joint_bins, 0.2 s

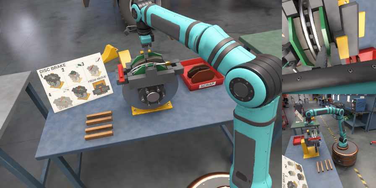R joints -23 9 79 0 91 113, 700 273 375, 1 1 -100, 100 0 1, 9. Base. Camera -136 392 861, 74 -6 -67, -16 -98 -10

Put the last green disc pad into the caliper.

127 128 128 128 128 129 53 128 128 128
